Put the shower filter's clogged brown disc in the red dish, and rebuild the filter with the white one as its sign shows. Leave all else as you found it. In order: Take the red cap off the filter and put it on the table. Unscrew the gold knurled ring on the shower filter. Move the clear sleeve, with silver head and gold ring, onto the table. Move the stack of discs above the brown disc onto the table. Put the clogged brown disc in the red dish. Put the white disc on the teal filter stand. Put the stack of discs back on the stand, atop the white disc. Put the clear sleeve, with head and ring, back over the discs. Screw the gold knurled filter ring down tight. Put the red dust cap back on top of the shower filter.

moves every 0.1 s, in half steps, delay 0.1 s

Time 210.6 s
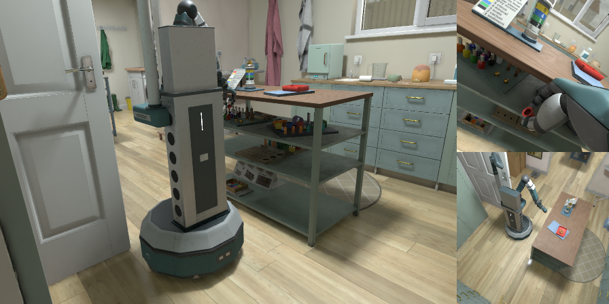C517 R500566708496598518582493557009t515529624i515562626m506545563e449442646

R512440515491472475500
R512442515491472475500
R512444515489472475500
R512448517489472473500
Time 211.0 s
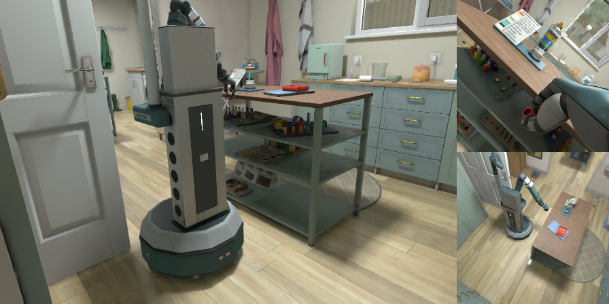C517 R502555711509599513568484572009t515529624i515562626m506545563e444440640

R512456517489472473500
R512462517489472473500
R512468519489474473500
R514472520489474473500
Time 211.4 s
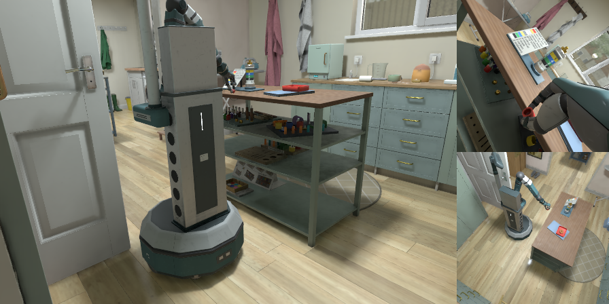C517 R506546714526596508549480585009t515529624i515562626m506545563e440439636

R517472524489474473500
R519472526489476471500
R522468530490476469500
R522466532492476469500
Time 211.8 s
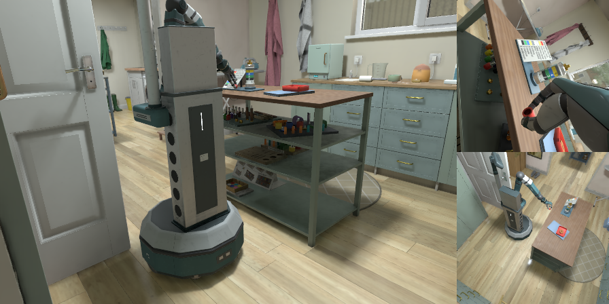C517 R510540719544590507528479594009t515529624i515562626m506545563e440439637

R524462535492478469500
R525462537494478466500
R527460541496480466500
R527458541496482466500
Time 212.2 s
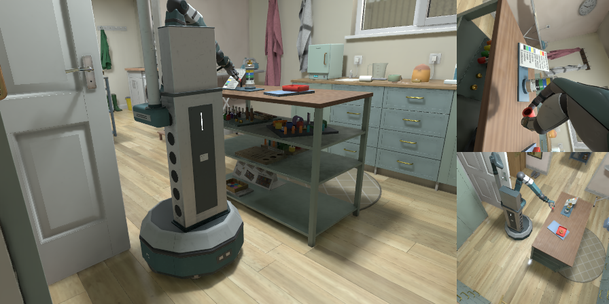C517 R517531728565575512505480598009t515529624i515562626m506545563e441439639

R527458541496482464500
R525456543498482462500
R526456547500484462500
R524456548500486464500
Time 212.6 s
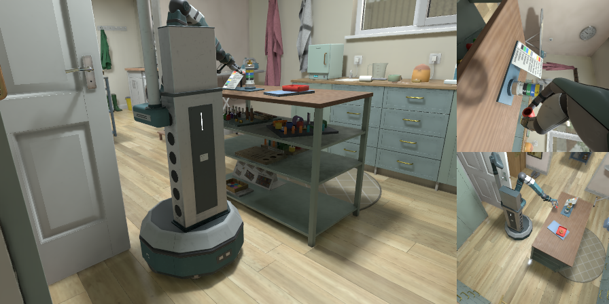C517 R523521737580556520488483598009t515529624i515562626m506545563e443440642

R524458548500488464500
R524456548502488462500
R524458550501490460500
R522460550501492460500
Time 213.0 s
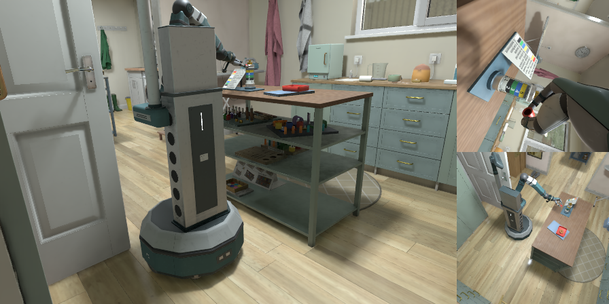C517 R528511748591533527476488596009t515529624i515562626m506545563e447442648

R520462548503492461500
R518464548503494461500
R516468548503496459500
R514472549505496459500
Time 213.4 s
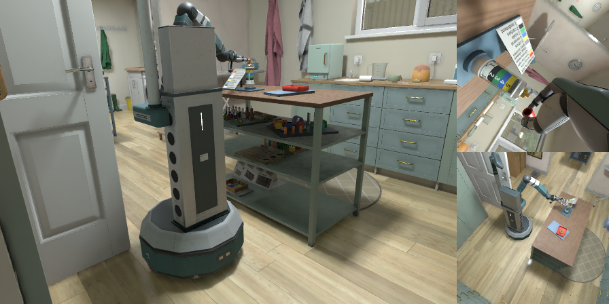C517 R532503757595509531470493595009t515529624i515562626m506545563e450444653

R512476547507498459500
R509480545507500459500
R505488542507500461500
R503496540507502461500
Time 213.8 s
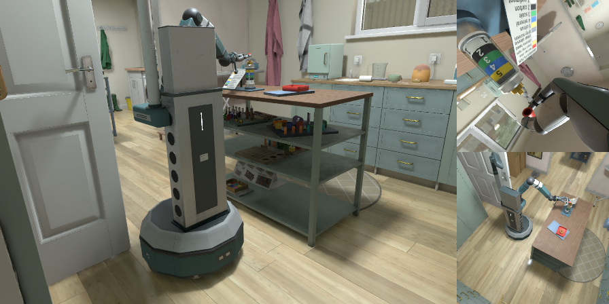C517 R535497767592477531468498595009t515529624i515562626m506545563e456452665

R500502536508504463500
R500508530508504465500
R497510523507504473500
R494510515506502481500
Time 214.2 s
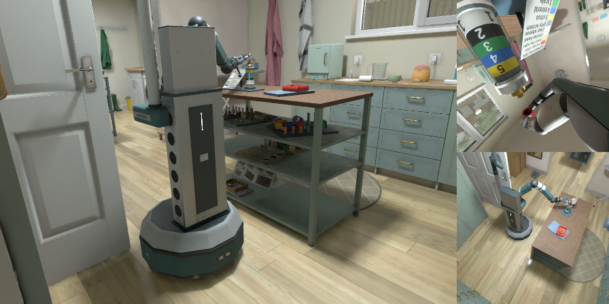C517 R535497773585456527470500595009t515529624i515562626m506545563e460458672

R495504507503502490500
hold
hold
R500500500
R500502502
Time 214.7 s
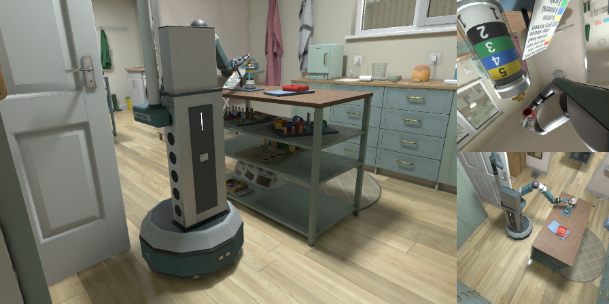C517 R534498774583450525471500596009t515529624i515562626m506545563e462462676

R503508506
R505514509
R507518509
R507520507
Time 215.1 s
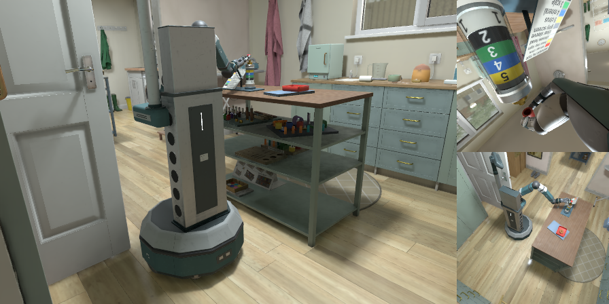C517 R535500775583450525471500596009t515529624i515562626m506545563e463463677

R504520504
R502518504
hold
Rt500508498
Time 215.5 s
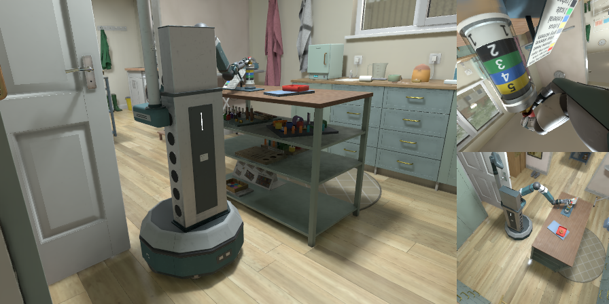C517 R536503776583450525471500596009t515529624i515562626m506545563e464466679

hold
hold
R498502498
R498504498
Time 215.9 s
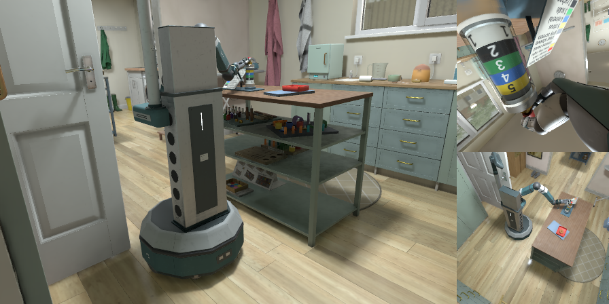C517 R536504776583450525471500596009t515529624i515562626m506545563e464466680

R500506498
R500508500
R500510500
R500508500
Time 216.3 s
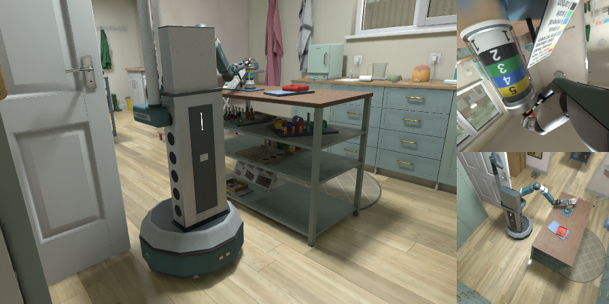C517 R535505776583450525471500596009t515529624i515562626m506545563e464466680

R500506500
R500504500
R500504500
hold
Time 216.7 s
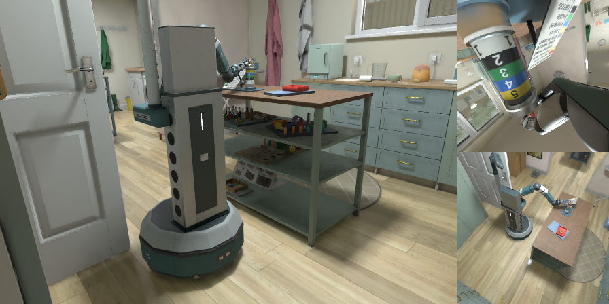C517 R536506776583450525471500596009t515529624i515562626m506545563e465467680

hold
Rt500506499i501493498
Rt500502500i500498500
Rt500499500i500501500
Rt500497500i500503500
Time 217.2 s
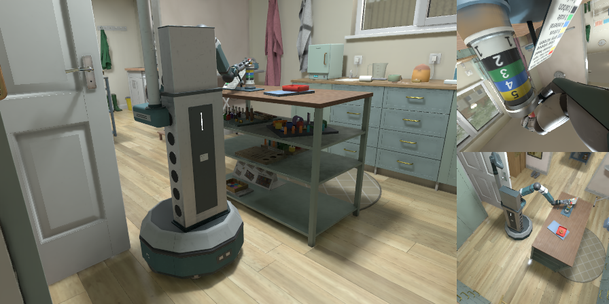C517 R536506776583450525471500596010t514529625i515563626m506545563e465467681

Rt500495500i500505500
Rt501485499i500516499m500498503
Rt501490500i500513500m500499504
Ri500508500m500499509
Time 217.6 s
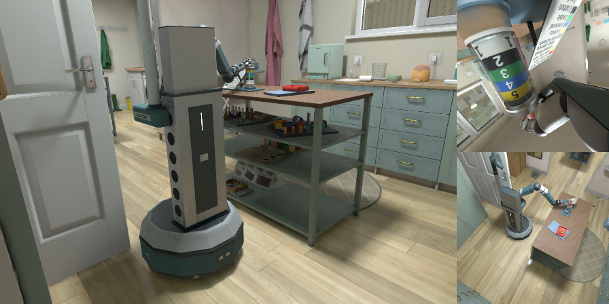C517 R536506776583450525471500596024t515520624i515573626m506544564e465467681

Rm500499507
Rm500500506
Rm500500503
hold
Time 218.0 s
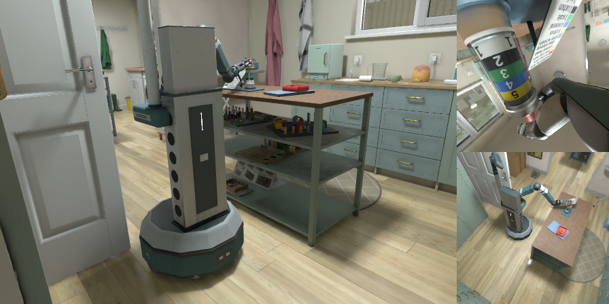C517 R536506776583450525471500596029t515516624i515577626m506543572e465467681

Rm500500501
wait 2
R500496500
R500484500e500484500
R500466500e500466500
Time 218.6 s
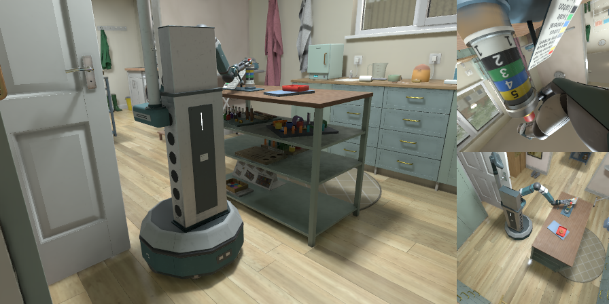C517 R536505776583450525471500596029t515516624i515577626m506543574e465466680

R500452500e500454500
R500446500e498450496
R498448500e498452496
R498456498e500456498
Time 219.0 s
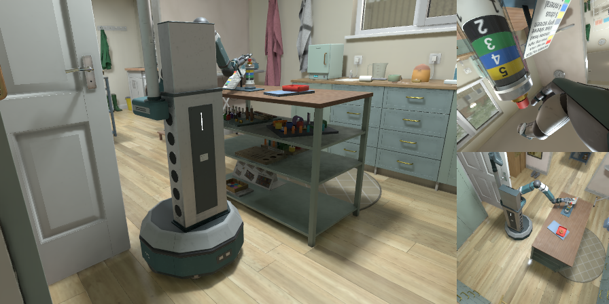C517 R535494776583450525471500596029t515516624i515577626m506543574e464456680

R500462500e500460502
R502458500e500458500
R500460500e500458500
R500468500e502464504
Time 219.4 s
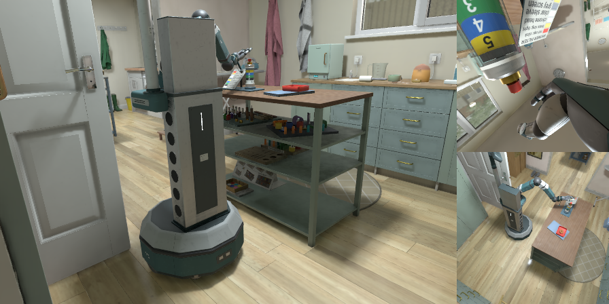C517 R536486776583450525471500596029t515516624i515577626m506543574e464448680

Re503478506
R500496500
hold
hold
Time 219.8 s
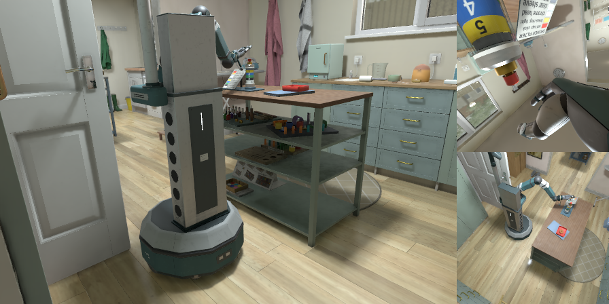C517 R536484776583450525471500596029t515516624i515577626m506543574e465445681

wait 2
Rt500498500i500504500m500500503
Rt500490501i502513501m499504520
Rt500480501i504520501m498525543
Rt500475499i505520499m498550546
